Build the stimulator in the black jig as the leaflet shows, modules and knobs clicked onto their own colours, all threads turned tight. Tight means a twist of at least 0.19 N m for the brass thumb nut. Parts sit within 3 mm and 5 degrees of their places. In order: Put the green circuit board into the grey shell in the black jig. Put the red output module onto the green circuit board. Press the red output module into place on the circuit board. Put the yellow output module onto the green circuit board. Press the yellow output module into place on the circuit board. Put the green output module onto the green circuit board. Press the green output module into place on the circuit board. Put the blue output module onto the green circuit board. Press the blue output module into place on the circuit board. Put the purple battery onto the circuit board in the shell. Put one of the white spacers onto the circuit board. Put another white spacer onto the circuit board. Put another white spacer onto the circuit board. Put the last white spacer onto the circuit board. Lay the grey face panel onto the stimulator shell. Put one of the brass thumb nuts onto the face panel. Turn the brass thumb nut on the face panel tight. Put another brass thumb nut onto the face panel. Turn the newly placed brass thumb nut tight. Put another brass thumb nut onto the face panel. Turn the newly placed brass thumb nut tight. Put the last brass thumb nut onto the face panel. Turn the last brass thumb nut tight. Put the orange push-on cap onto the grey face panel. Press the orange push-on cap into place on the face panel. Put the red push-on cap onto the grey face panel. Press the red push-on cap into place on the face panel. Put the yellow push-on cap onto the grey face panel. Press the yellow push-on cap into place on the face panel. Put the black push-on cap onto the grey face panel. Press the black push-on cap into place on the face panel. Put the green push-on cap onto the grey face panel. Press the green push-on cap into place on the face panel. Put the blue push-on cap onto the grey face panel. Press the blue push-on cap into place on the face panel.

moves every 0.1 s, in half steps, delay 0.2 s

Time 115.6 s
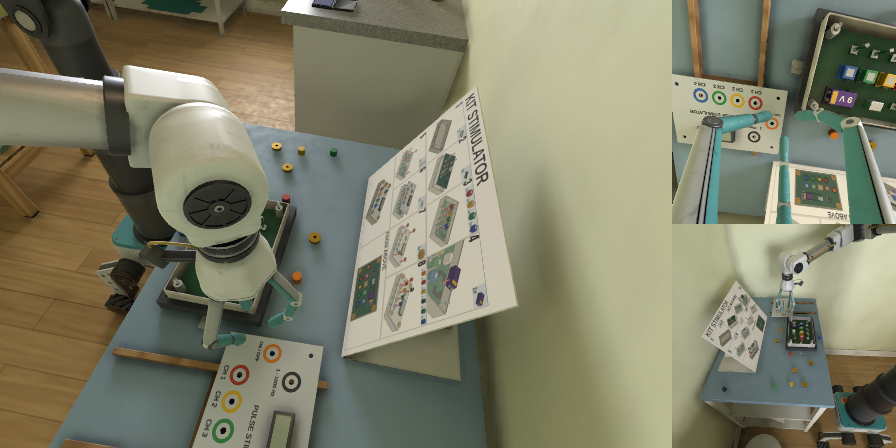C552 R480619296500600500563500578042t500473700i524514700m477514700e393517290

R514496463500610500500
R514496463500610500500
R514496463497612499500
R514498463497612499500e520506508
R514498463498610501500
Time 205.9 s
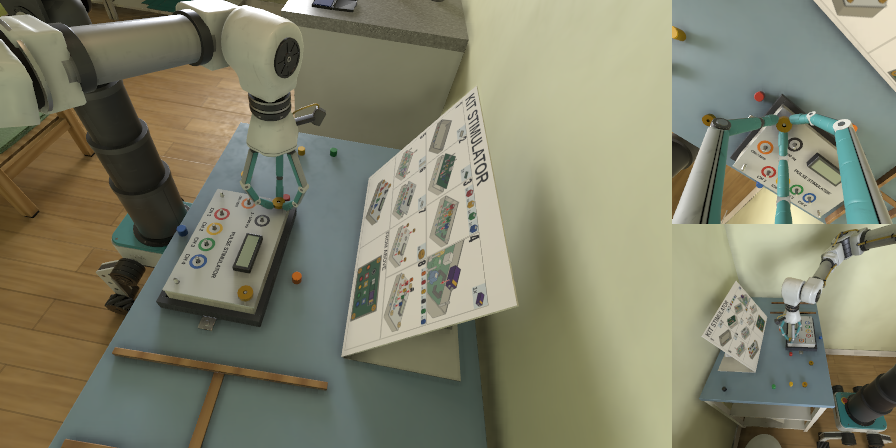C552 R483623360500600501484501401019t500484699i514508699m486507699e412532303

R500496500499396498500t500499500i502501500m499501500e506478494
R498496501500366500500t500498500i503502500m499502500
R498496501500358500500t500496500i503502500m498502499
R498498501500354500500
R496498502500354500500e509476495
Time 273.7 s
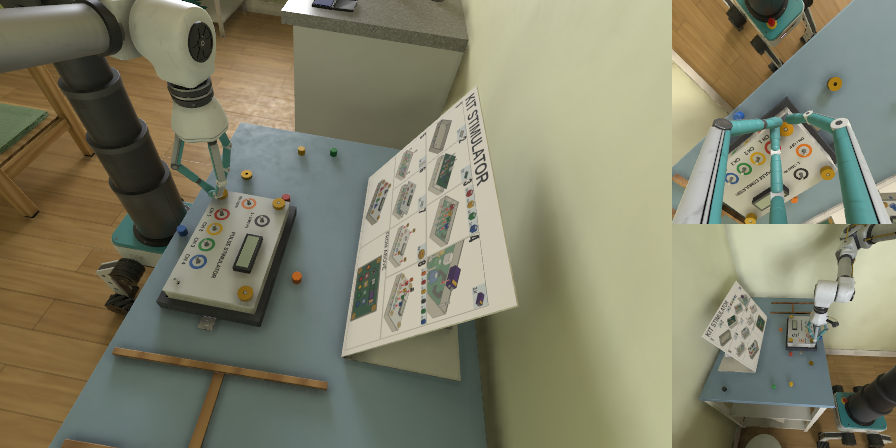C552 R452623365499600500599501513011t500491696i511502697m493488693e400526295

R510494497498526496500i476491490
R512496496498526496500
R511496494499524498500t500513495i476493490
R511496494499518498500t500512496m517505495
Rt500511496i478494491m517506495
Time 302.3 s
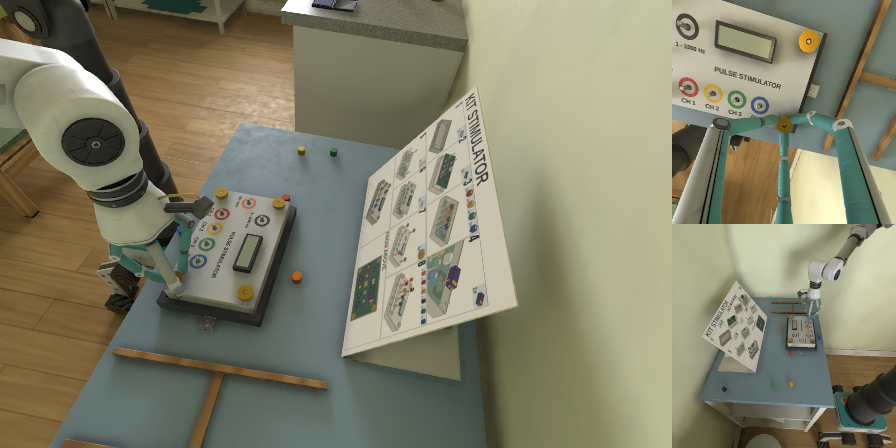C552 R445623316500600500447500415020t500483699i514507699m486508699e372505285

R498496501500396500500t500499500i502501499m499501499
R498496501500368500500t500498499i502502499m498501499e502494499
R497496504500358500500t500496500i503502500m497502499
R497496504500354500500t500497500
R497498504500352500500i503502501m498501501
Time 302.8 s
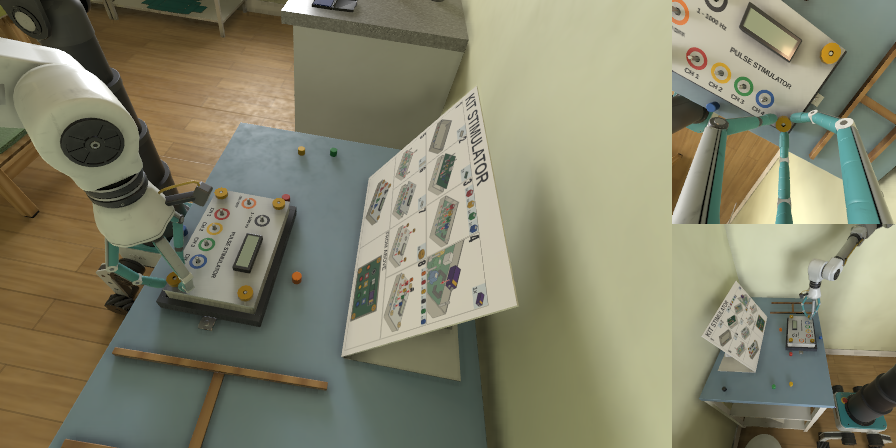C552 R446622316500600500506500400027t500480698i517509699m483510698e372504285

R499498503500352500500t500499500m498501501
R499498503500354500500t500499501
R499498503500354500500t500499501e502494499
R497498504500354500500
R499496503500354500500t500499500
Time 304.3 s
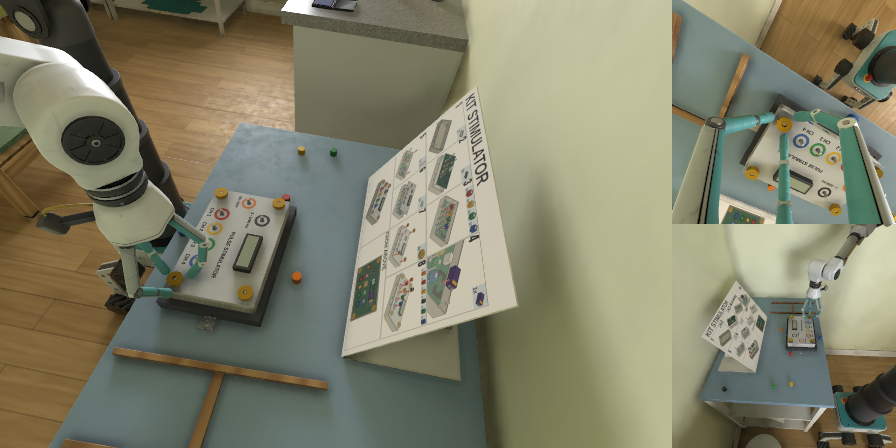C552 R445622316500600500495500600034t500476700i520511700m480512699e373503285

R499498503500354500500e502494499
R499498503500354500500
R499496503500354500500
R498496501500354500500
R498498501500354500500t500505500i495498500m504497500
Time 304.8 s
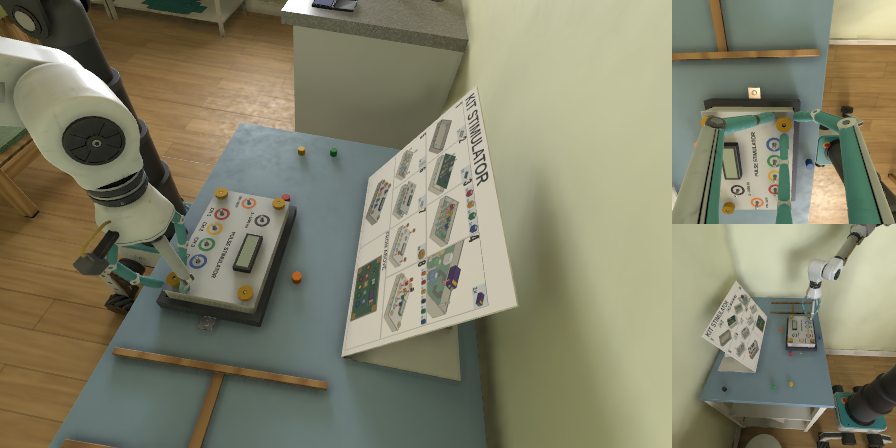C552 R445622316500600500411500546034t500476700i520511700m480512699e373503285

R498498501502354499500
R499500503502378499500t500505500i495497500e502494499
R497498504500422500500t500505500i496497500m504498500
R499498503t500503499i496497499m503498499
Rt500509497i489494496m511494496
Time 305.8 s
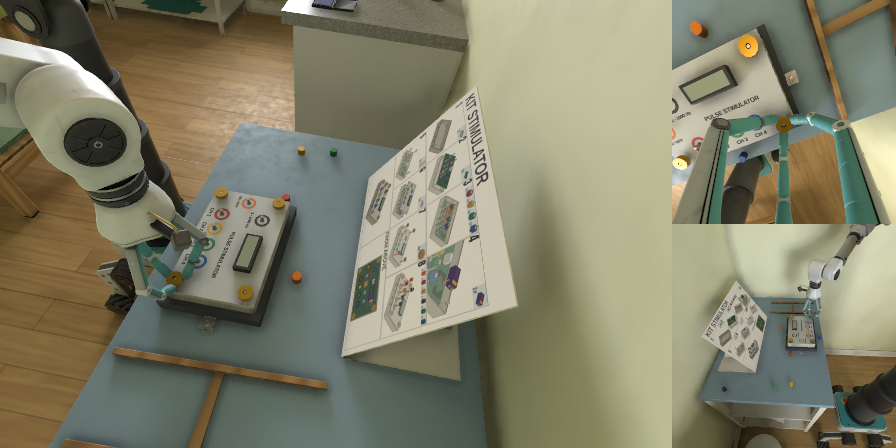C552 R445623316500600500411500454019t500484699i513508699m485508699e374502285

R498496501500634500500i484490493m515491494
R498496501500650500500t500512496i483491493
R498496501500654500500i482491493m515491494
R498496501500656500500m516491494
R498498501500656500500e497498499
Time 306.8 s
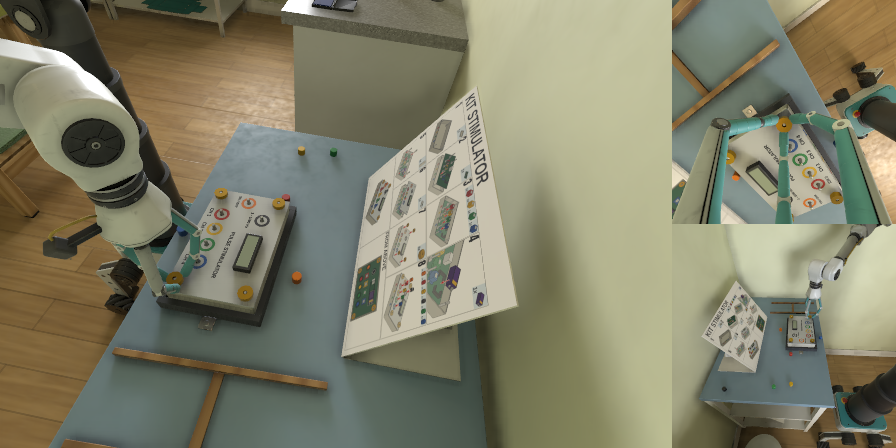C552 R446623316500600500492500600018t500485698i514508699m486508699e373503285

R499496503499656498500
R499496503500658500500e497498499
R499496503500658500500
R499496503500658500500
R499496503500656500500
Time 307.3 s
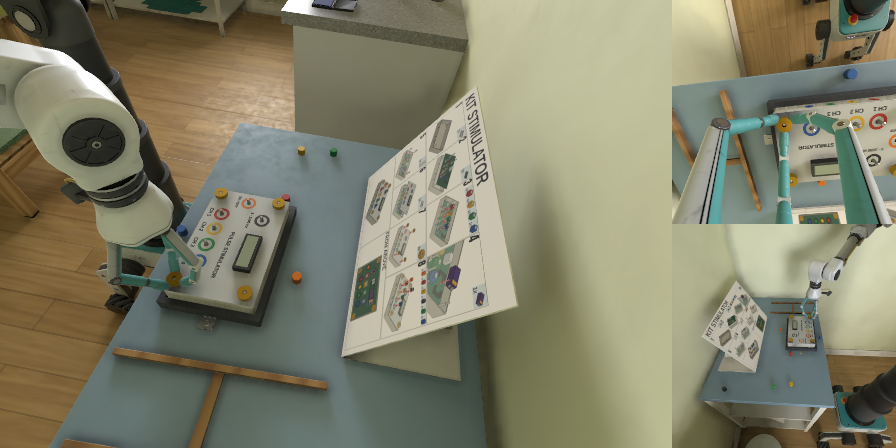C552 R445623316500600500586500551018t500485698i514507699m487508698e373504285

R499496503500656500500
R499496503500656500500
R499496503498658501500e502498499
R499496503498658501500
R499496503500658500500
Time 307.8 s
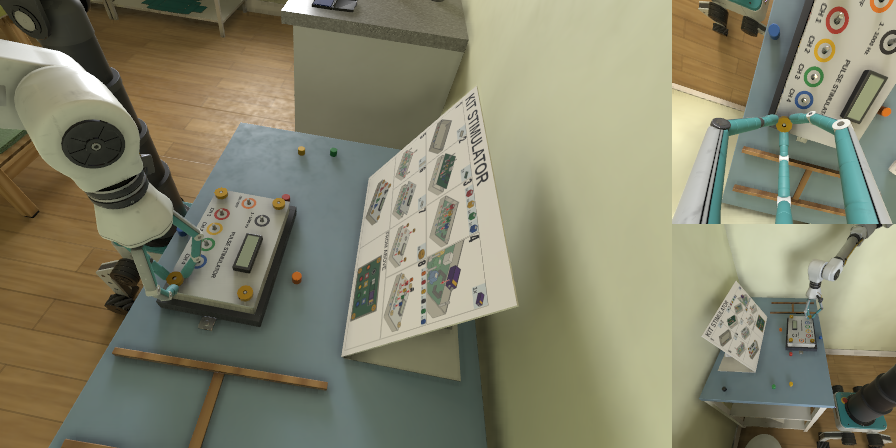C552 R445623316500600500584501445018t500485698i514507699m487508698e372505285

R499496503500656500500
R499496503500656500500
R499496503498656501500
R499496503498650501500t500510497i483492494m514492495
R498496501499612498500t500503499i494497498m505497498e497494499
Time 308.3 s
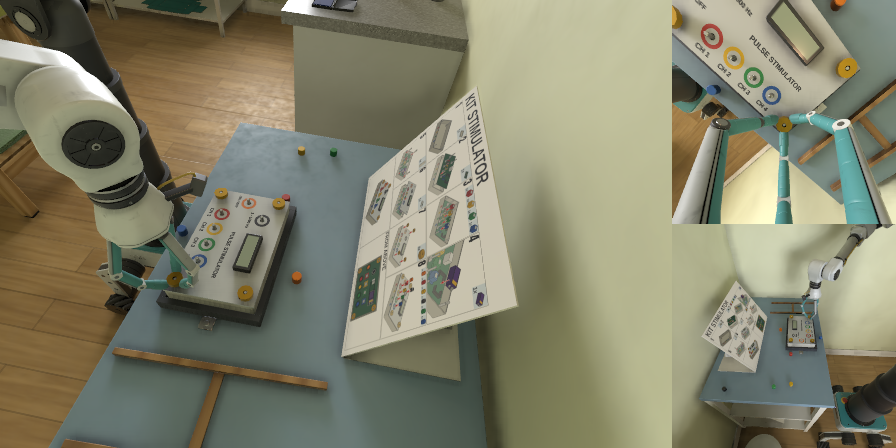C552 R445623316500600501488501401018t500485698i514507699m486508698e372505285

R498496501499560498500t500499500i501500500m499500500
R498496501500484500500t500499500i501501500m499501500
R499496503500420500500t500499500i502501500m499501500
R499496503500378500500t500498500i502501500m499501500
R499496503500360500500t500496500i503502500m497502500
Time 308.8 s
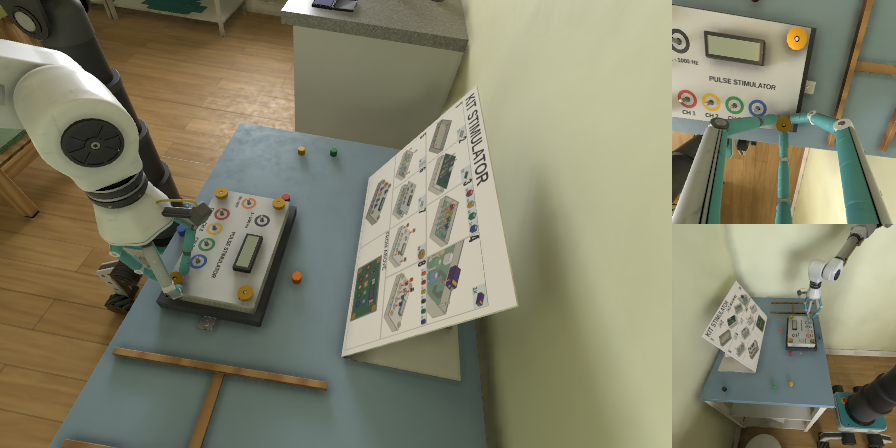C552 R446623316500600500459500409023t500482699i515509700m484509699e372504285

R496496502500356500500t500497500i503502500
R496498502500354500500t500498500i503502500
R496498502500354500500t500498500m499501500
R499498503500354500500t500498501
R499496503500354500500m499501501e502494499
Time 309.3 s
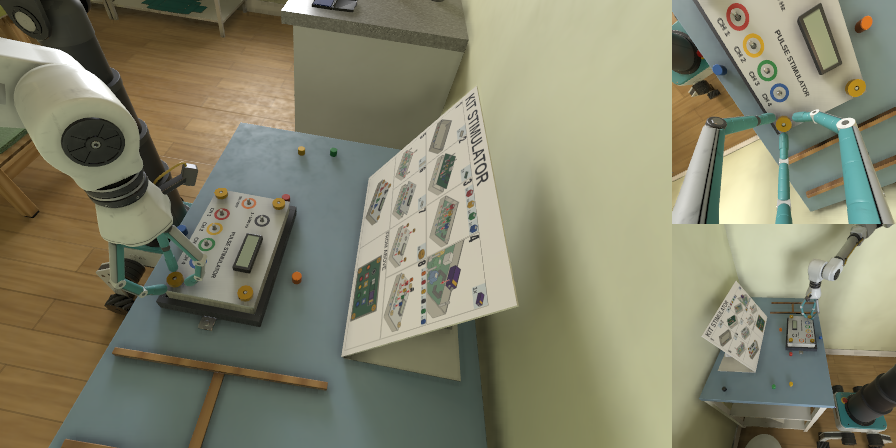C552 R445623316500600500555500417031t500478699i520511700m481511699e372505285

R499498503500354500500
R499498503500354500500m499500500
R497498504500354500500
R499496503500354500500
R499496503500352500500
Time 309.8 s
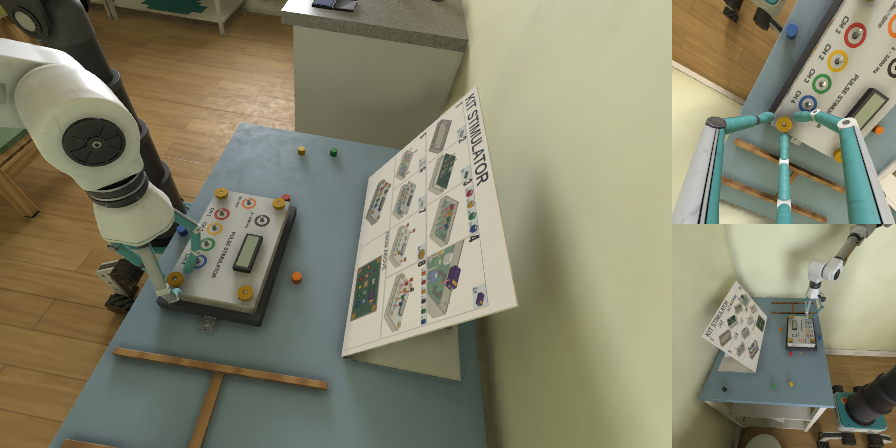C552 R445623316500600500600500505033t500477700i520511700m480511699e372504285

R499498503500352500500e502494499
R498498501500354500500
R498498501500354500500
R497498504500354500500
R497498504500354500500
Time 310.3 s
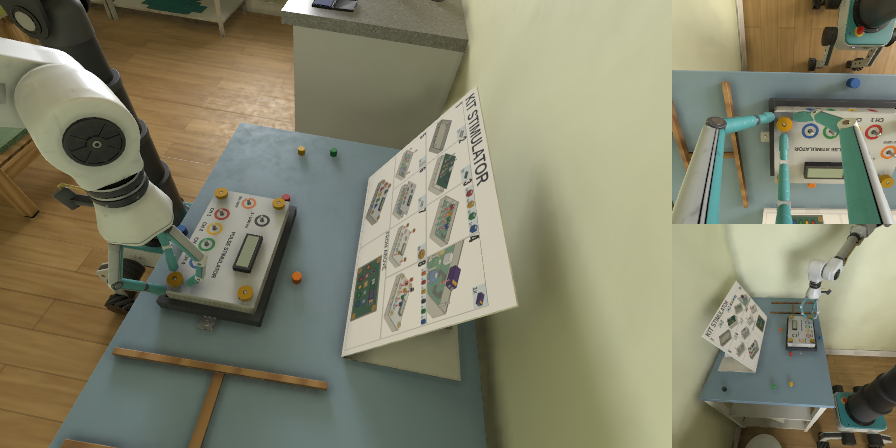C552 R446623316500600500545500589033t500477700i520511700m480511699e373503285

R499496503500354500500
R499496503499354498500
R499496503499354498500e502492499
R497498504500352500500
R499496503500352500500
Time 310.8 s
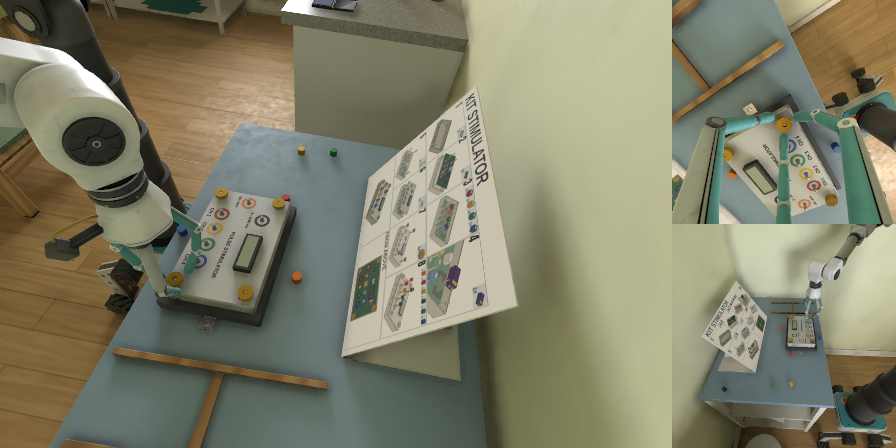C552 R445623316500600500446500584033t500477700i520511700m480511699e373503285

R498498501500354500500
R498498501500354500500t500503500i497499500m502499500
R496500502500354500500t500505500i495498500m504498500
R497500504500360500500t500506500
R499498503500400500500t500505500i496497500m504498500
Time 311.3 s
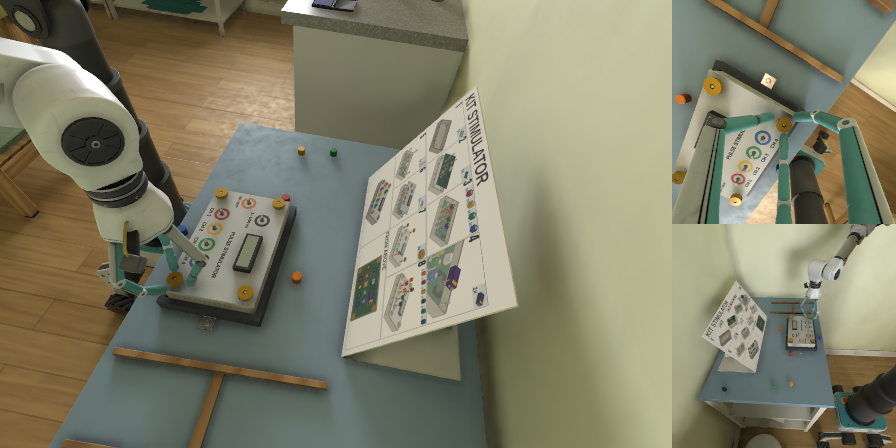C552 R445623316500600500400500496029t500479700i517510700m481510699e373503285

R499498503500444500500t500504500i497498500m504498500
Rt500501500i499499500m500500501
Rt500507498i492495497m507496498
Rt500513495i485490493m515492494
Rt500518493i480487491m520489491
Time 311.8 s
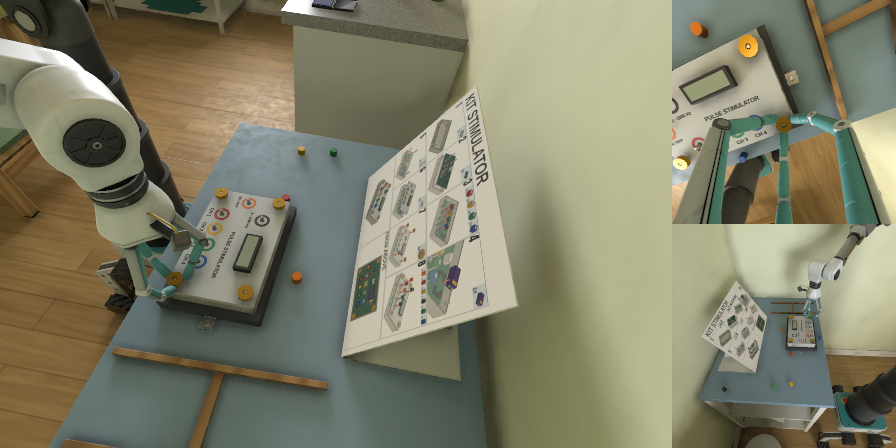C552 R445623316500600500412500453021t500483700i514509700m485509700e373503285

R499496503500528500500
R499496503500574500500t500516494m518489492
R498496501500618500500t500513495i485488493m514490494e497498499
R498496501499644498500t500510497i487490495m510490496
R498496501499654498500i487491495
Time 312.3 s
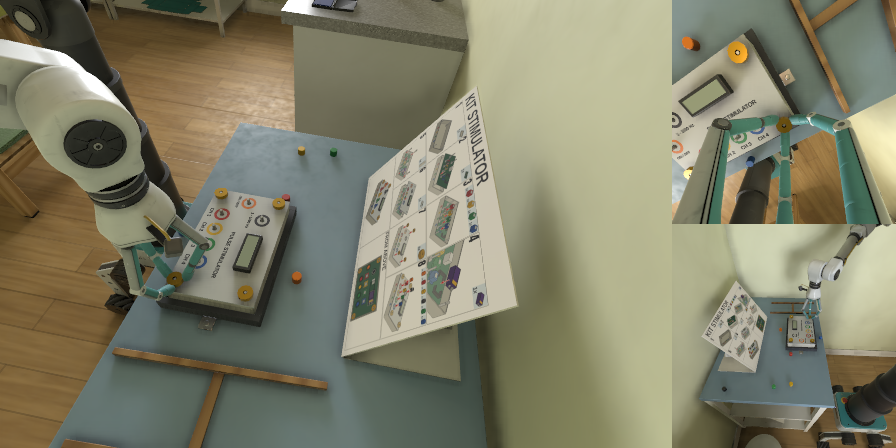C552 R446623316500600501401500484018t500485699i513508699m487509699e373503285

R499496503500656500500
R499496503500656500500
R499496503500656500500e500500500
R499496503498658501500t500512496i486490494m511490495
R499496503498658501500t500513496i485490494m512489494
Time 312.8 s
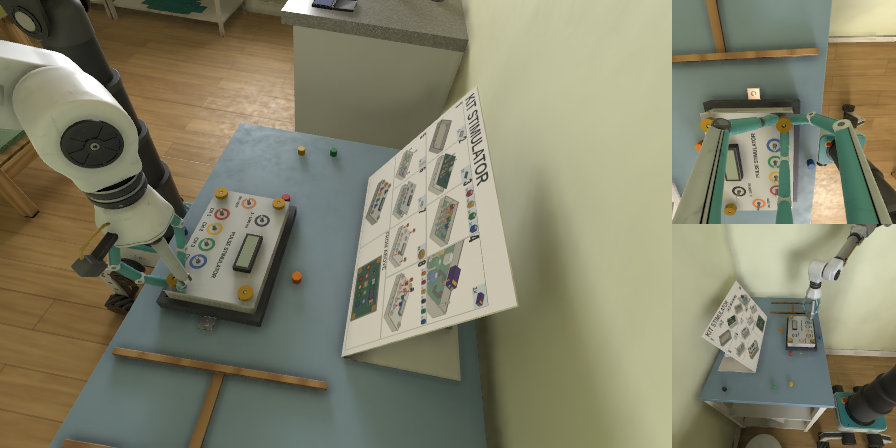C552 R445623316500600500440500580019t500484699i513508699m487509699e373503285

R499496503500658500500
R498496501500658500500t500514495i484489493m513488494
R498496501500658500500i483488493m513487494
R498496501500656500500e500500500
R499496503500656500500
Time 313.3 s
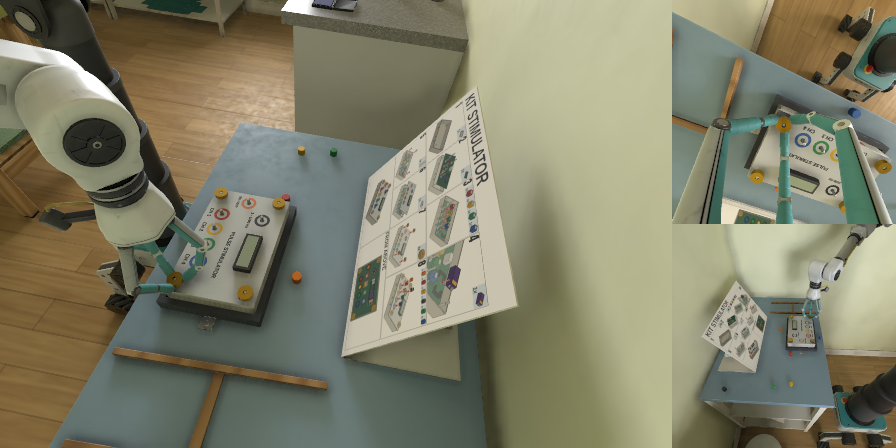C552 R445623316500600500547500588018t500485699i513508699m487509699e373504285

R499496503500656500500t500511497i487491495m509490496
R499496503500658500500
R498496501500658500500
R498496501500658500500t500512496
R496496502500658500500e497496499
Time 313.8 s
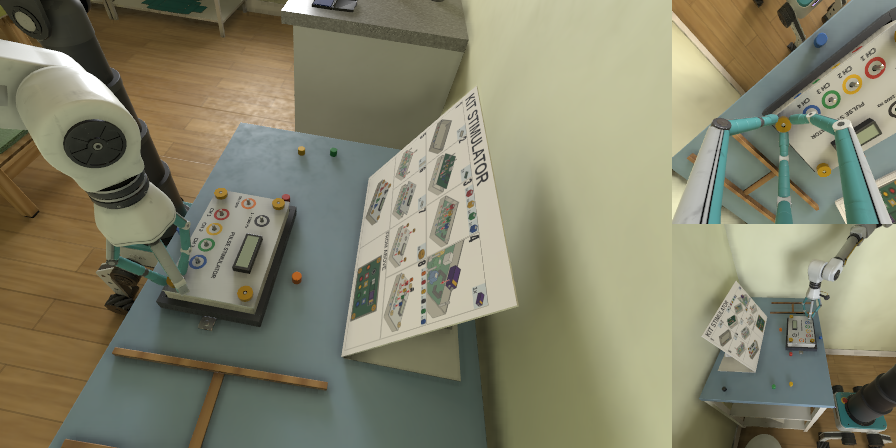C552 R446623316500600500600500497019t500484699i513508699m486508699e372504285

R496496502498658501500
R497496504498658501500
R497496504500656500500t500513496i486491494m510490495
R497496504500656500500t500512496i488491495m509490496
R497496504500658500500
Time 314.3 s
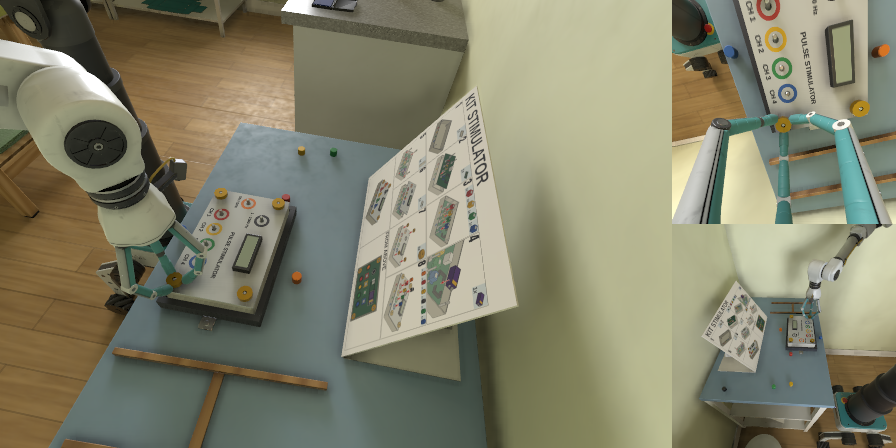C552 R446623316500600500541500409019t500484699i513508699m486508699e372504285

R499496503500658500500
R499496503500634500500t500506498i494495498m505495498
R499496503499588498500t500499500i499500500m501500500
R499496503499520498500i501500500m499500500
R499494503500450500500t500498500i501501500m499500500e502494499
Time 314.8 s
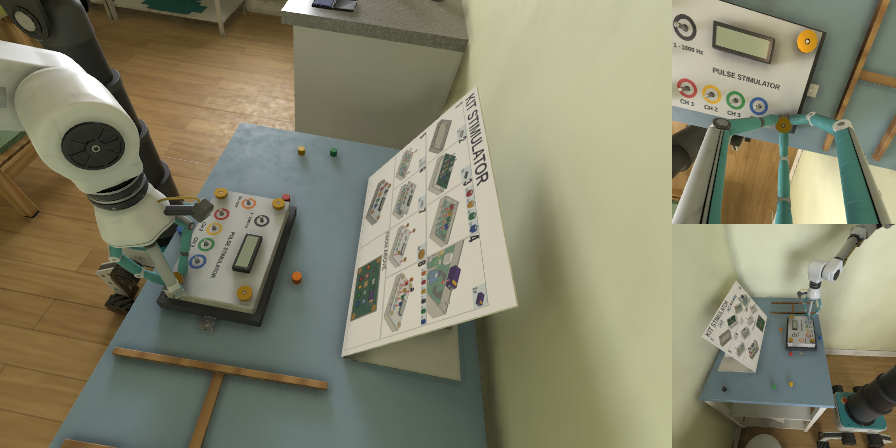C552 R445623316500600501446500416020t500483699i513508699m485509699e371505285

R499494503500396500500t500498500i502501500m498500500
R499496503500368500500t500497500i502501500m498501500
R497498504500358500500t500496500i505502500m496503500
R497498504500354500500
R498498501500354500500t500498500
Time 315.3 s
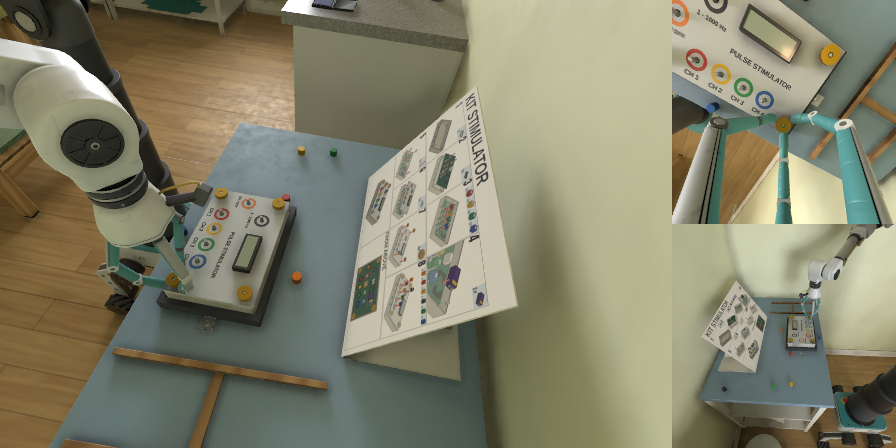C552 R446623316500600501506501400028t500479699i517510699m482510699e372505285

R498498501500354500500t500499500e502494499
R498498501500354500500i501500500
R499496503500354500500
R499496503500354500500
R497498504500354500500
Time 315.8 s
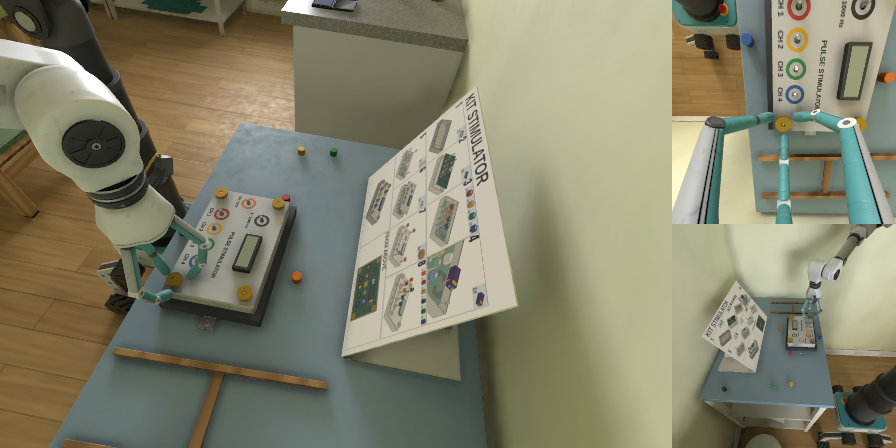C552 R446623316500600500589500454034t500477699i520511699m480512700e372504285

R497498504500352500500
R499498503500352500500e502494499
R499498503500354500500
R499496503500354500500
R499498503500354500500
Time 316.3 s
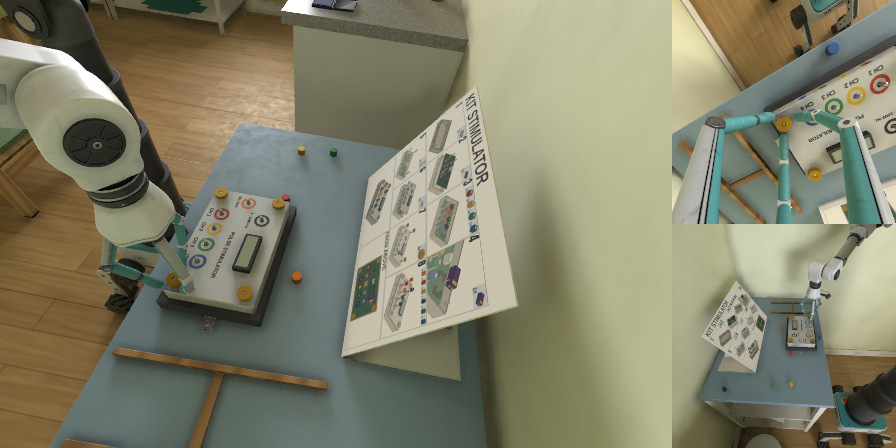C552 R445623316500600500584500554034t500477699i520511699m480512700e373504285

R499498503500354500500
R498498501500354500500
R499498503500354500500
R496496502500352500500e499492498
R497496504500352500500
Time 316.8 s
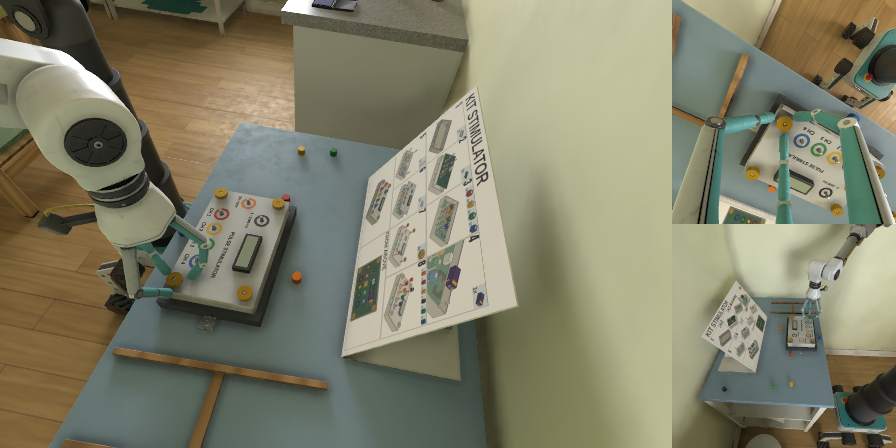C552 R446623316500600500496500600034t500477699i520511699m480512700e373504285

R499496503502354499500
R499498503500354500500
R498498501500354500500
R498498501500354500500
R499498503500354500500t500504500i496498500m504497500
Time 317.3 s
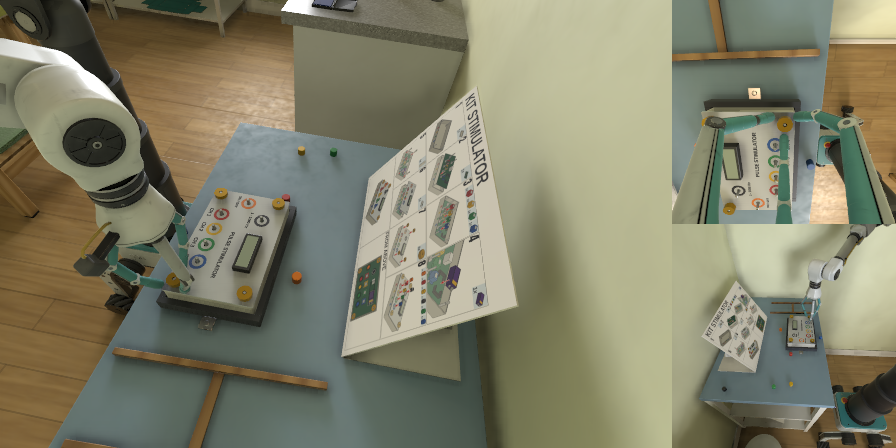C552 R445623316500600500412500547034t500477699i520511699m480512700e373503285

R499498503502354499500e502492499
R499498503502378499500t500504500i496498500m504497500
R499498503499422498500t500504500i496498500m505498500
Rt500504500i496498500m505498500
R497498504500488500500t500500501i499499500m502499499
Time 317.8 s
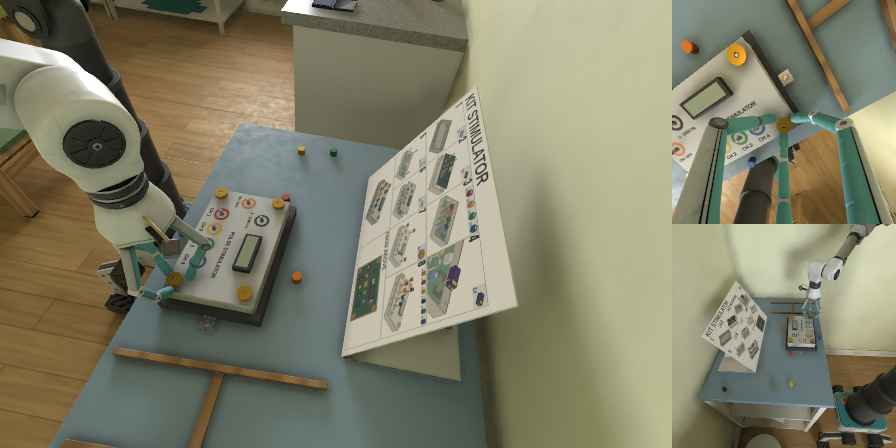C552 R446623316500600500409500459024t500482699i516509699m483509700e374502285

Rt500503499i494496498m507496497
Rt500508497i488493495m513493495
Rt500510496i486492494m515492494
R499496503500508500500i487493495
R499496503500546500500
R499496503499592498500
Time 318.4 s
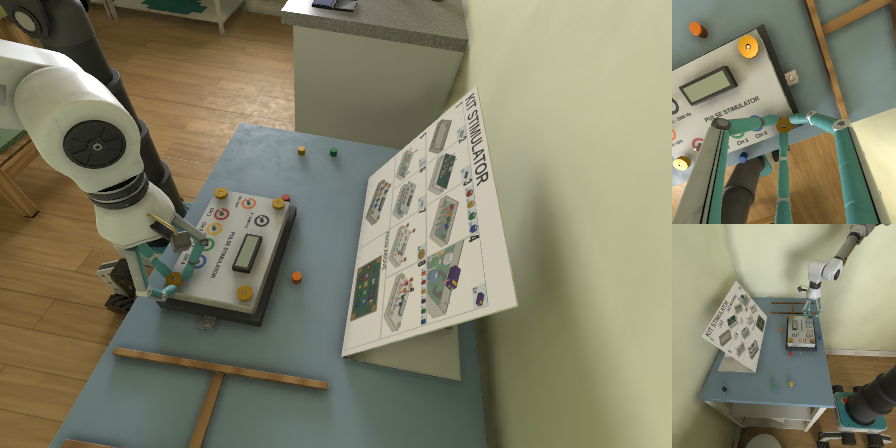C552 R445623316500600500411500454019t500485699i514507699m485508699e374502285

R498496501499626498500i486495495
R498496501500642500500
R499496503500646500500
R499496503500648500500
R499496503498648501500e502498499
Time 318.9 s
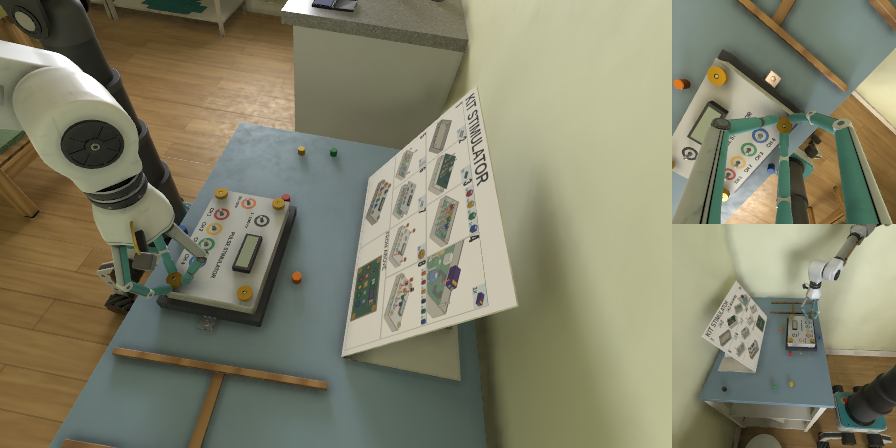C552 R445623316500600501403500523019t500485698i514507699m486508699e373503285

R499496503498650501500
R499496503500650500500t500507498i485496495m513490495
R499496503500648500500
R499496503500648500500t500508497i483495494m514490494
R499496503500648500500t500510496i482494493m516489493
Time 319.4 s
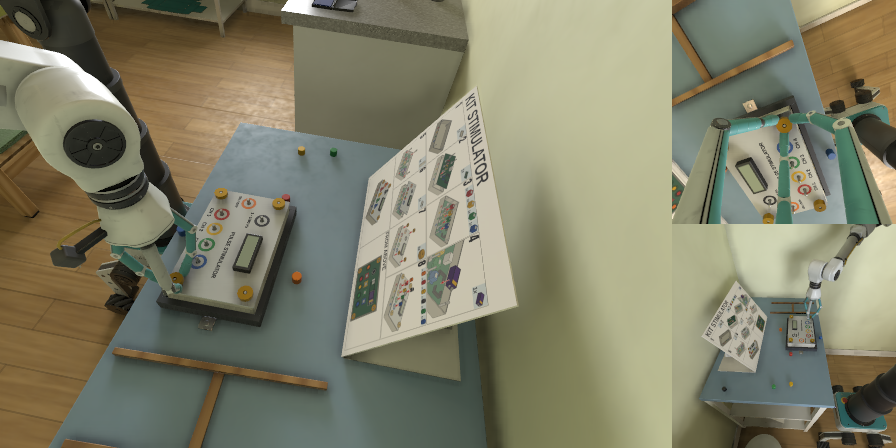C552 R445623316500600500472500596019t500485698i514507699m486508699e373503285

R499496503500650500500t500508498i485496495m513491495
R499496503500650500500t500509497i483495494m515490494e500498500
R499496503500648500500t500511497i481494493m517489493
R501496502500642500500t500509497i485495495m514491495
R501496502498606501500t500503499i495498498m505497498
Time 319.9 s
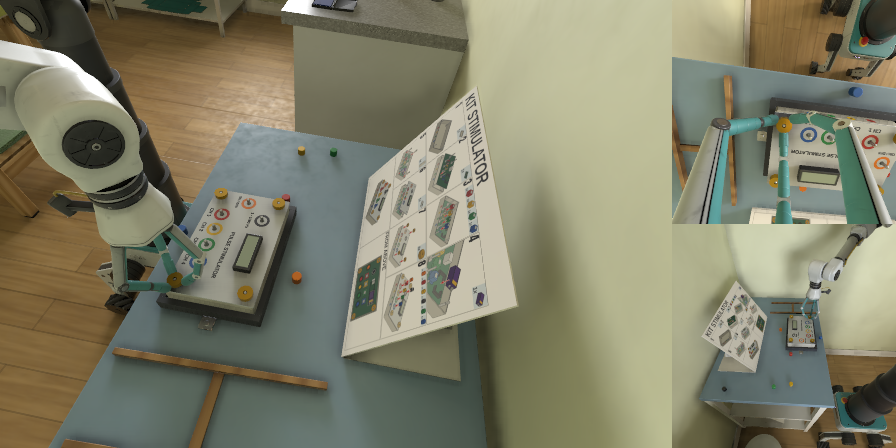C552 R445623316500600500570500571019t500485698i514507699m486507699e373504285

R500496500498556501500t500499500i500501500m499500500
R500496500500482500500t500499500i501501500m498501500
R498494501500420500500t500498500i500502500m497500500
R498496501500378500500t500498500i501502500m497501500
R497496504500366500500t500498501i500502501m502500501
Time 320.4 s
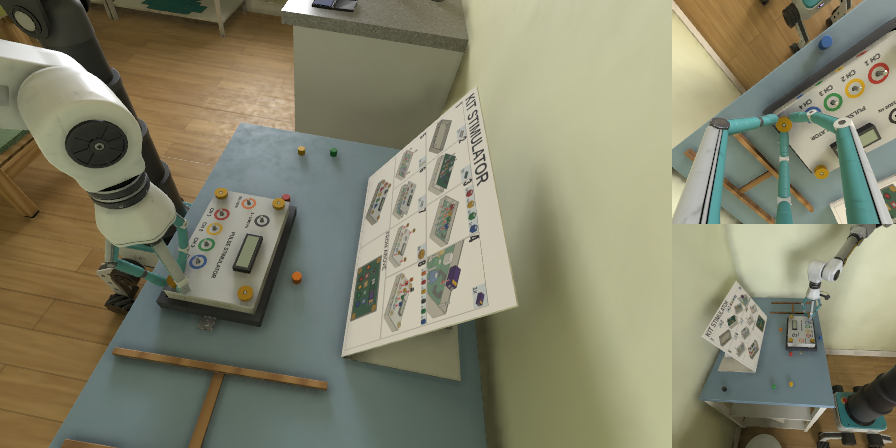C552 R446623316499600500594500533023t500482699i517507699m485508699e373504285

R497498504500396500500t500498501m504499501
R497500504500434500500i500501500
Rt500504499i494497498m504498498
R496500502500488500500t500511497i486492495m511493495
Rt500516495i479488492m519489492
